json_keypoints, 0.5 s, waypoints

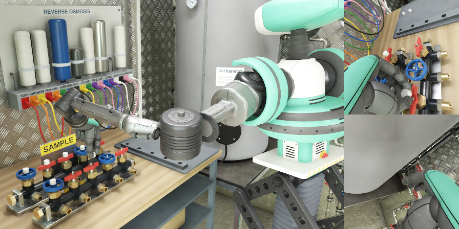R 265 -355 400, -1 0 -100, 88 -48 -1, 96, tips 15 -12 123, 21 106 124, 4 106 125, -13 107 122, -28 104 102. L 348 571 157, 1 -1 -100, -76 64 -1, 9, tips 15 -32 125, 24 -55 125, 6 -55 125, -10 -43 56, -22 -42 51. Base. Camera -539 911 597, 76 -56 -32, -59 -81 1
{"right": {"points": [265.8, -355.2, 520.4, 213.5, -327.1, 401.0, 315.5, -382.3, 399.8], "thumb": [15.0, -12.0, 123.1], "index": [21.1, 105.7, 124.2], "middle": [4.0, 106.3, 125.3], "ring": [-12.5, 106.7, 121.6], "little": [-28.2, 104.4, 102.2]}, "left": {"points": [346.8, 572.3, 277.4, 336.8, 579.9, 157.2, 358.7, 561.4, 157.6], "thumb": [15.3, -31.7, 124.5], "index": [24.3, -55.1, 125.5], "middle": [6.0, -55.4, 125.4], "ring": [-10.1, -43.2, 56.0], "little": [-22.0, -42.0, 51.1]}, "base": [0.0, 0.0, 0.000]}

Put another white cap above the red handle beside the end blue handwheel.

{"right": {"points": [265.8, -355.3, 520.2, 213.5, -327.2, 400.9, 315.4, -382.4, 399.5]}, "left": {"points": [330.7, 643.5, 264.0, 323.5, 650.4, 144.0, 337.7, 636.2, 144.0], "thumb": [15.3, -43.7, 120.5], "index": [22.3, -51.0, 123.5], "middle": [5.6, -49.7, 123.4], "ring": [-10.2, -43.5, 55.7], "little": [-21.3, -41.2, 51.0]}, "base": [0.1, -0.2, 0.000]}
